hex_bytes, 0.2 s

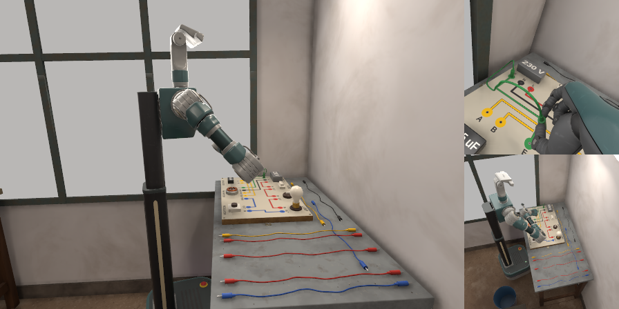R 47 406 1393, 6 95 30, 96 -13 23, 2, tips 17 34 106, 19 57 108, 7 45 62, -10 43 56, -22 42 51. Base. Camera 1323, 0 22 98, 100 2 0

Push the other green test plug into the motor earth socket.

7BD80283877EA58A1CFFF7FD8018007FC800803800800800800800800800800800800800800
